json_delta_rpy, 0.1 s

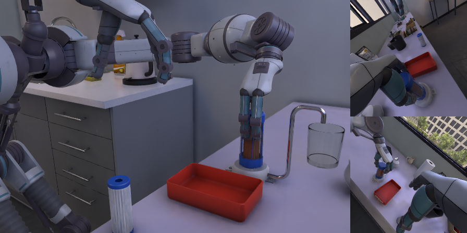R 629 -291 290, 0 0 -100, 100 0 0, 119, tips 21 -14 152, 30 130 154, 6 130 155. L 839 -78 127, 0 -1 -100, 5 100 -1, 51, tips 21 -19 153, 30 -92 155, 6 -88 154. Camera 907 -807 367, -33 90 -28, 94 34 -2

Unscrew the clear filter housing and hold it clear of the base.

{"left": {"rotation": {"roll": 0.0, "pitch": 0.0, "yaw": 5.7}, "grip": 0.30, "thumb": {"thumb_x": 0.4, "thumb_y": -11.1, "thumb_z": -2.0}, "index": {"index_x": -0.5, "index_y": 7.1, "index_z": -1.5}, "middle": {"middle_x": 0.0, "middle_y": 0.7, "middle_z": -1.3}}}
